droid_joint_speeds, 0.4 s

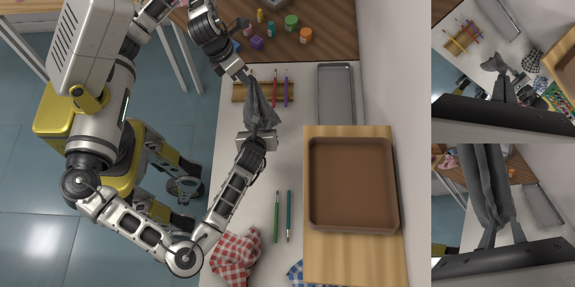R joints 68 30 -81 97 94 -38 -40, 454 74 198, 10 82 -56, 99 -1 17, 30. L joints 117 37 -87 113 97 -94 112, 417 109 387, 35 0 -94, 53 -82 20, 2. Torso joints 446. Base. Camera 549 -502 1222, -20 44 -88, 98 10 -17

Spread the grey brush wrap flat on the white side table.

[-0.03, -0.11, -0.03, -0.10, -0.05, 0.04, 0.01, 0.73, 0.00, 0.00, 0.00, 0.00, 0.00, 0.00, 0.00, 0.96, 0.000, 0.000, 0.000, 0.000]
